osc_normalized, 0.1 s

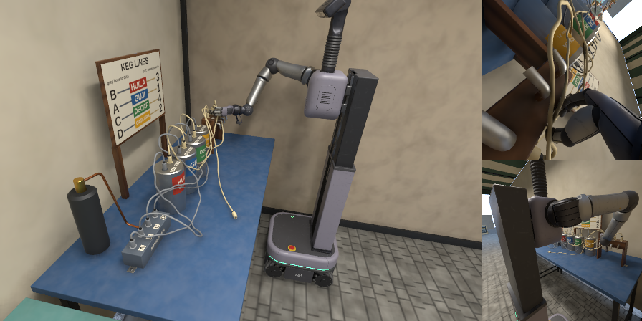R 629 -84 232, 98 -20 -7, 21 97 12, 28, tips 12 17 104, 20 58 105, 6 58 105, -8 34 56. Base. Camera 232 1335 726, 13 -87 -48, -98 -18 5

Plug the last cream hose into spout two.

[-0.081, 0.018, 0.074, 0.000, 0.000, 0.000, 0.27, 0.004, 0.012, 0.006, 0.000, 0.000, 0.000, 0.000, 0.000, 0.000, 0.000, 0.000, 0.000, 0.000, 0.000, 0.000]
